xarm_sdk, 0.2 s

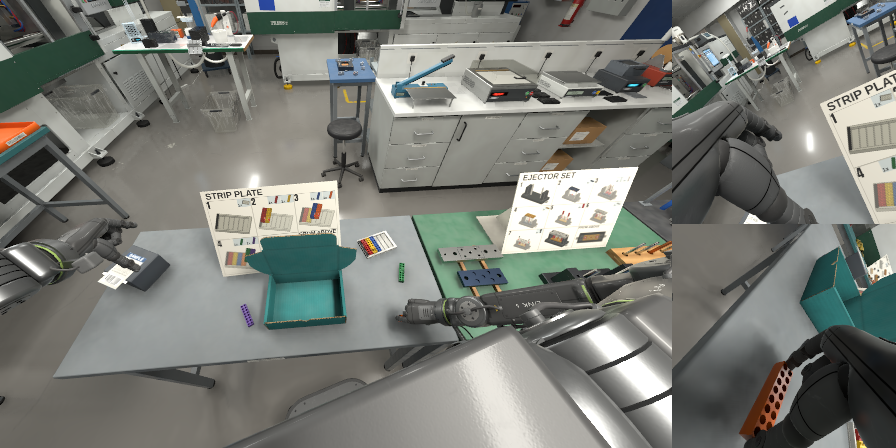R 254 -305 33, 27 -9 -96, 34 94 0, 47, tips 13 -3 105, 13 76 106, 6 37 55, -8 33 49, -17 33 45. L 497 275 355, 29 -22 -93, -96 -7 -29, 59, tips 13 10 103, 13 -86 105, 5 -36 62, -9 -34 56, -18 -33 50. Base. Head -19 50. Camera 125 -25 725, 61 -21 -77, -33 -95 0
right.set_servo_cartesian([254.4, -305.3, 32.5, 179.7, 16.6, 160.2])
right.set_gripper_position(497)
right.move_thumb(13.1, -3.1, 104.7)
right.move_index(13.0, 76.2, 105.6)
right.move_middle(5.5, 36.9, 54.6)
right.move_ring(-7.9, 33.4, 49.3)
right.move_little(-17.5, 33.2, 44.6)
left.set_servo_cartesian([497.3, 274.7, 355.4, -162.9, -13.1, -89.9])
left.set_gripper_position(619)
left.move_thumb(12.7, 10.1, 103.4)
left.move_index(13.1, -86.0, 104.8)
left.move_middle(5.0, -36.3, 62.1)
left.move_ring(-8.6, -33.7, 55.9)
left.move_little(-18.1, -33.1, 50.1)
base.move(0.0, 0.0, 0.0)
head.move(-19.0, 50.1)

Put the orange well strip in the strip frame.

right.set_servo_cartesian([297.3, -310.9, 53.9, 179.4, 14.5, 150.6])
right.set_gripper_position(344)
right.move_thumb(13.5, 12.7, 105.9)
right.move_index(13.8, 59.6, 105.4)
right.move_middle(5.5, 36.9, 53.6)
right.move_ring(-8.8, 33.6, 48.5)
right.move_little(-17.2, 33.1, 44.1)
left.set_servo_cartesian([497.2, 274.7, 355.4, -162.9, -13.2, -89.9])
left.set_gripper_position(618)
left.move_thumb(12.7, 10.2, 103.6)
left.move_index(13.0, -88.9, 103.7)
left.move_middle(5.0, -37.1, 61.4)
left.move_ring(-8.7, -33.5, 55.1)
left.move_little(-17.9, -33.1, 50.2)
base.move(0.0, -0.1, 0.0)
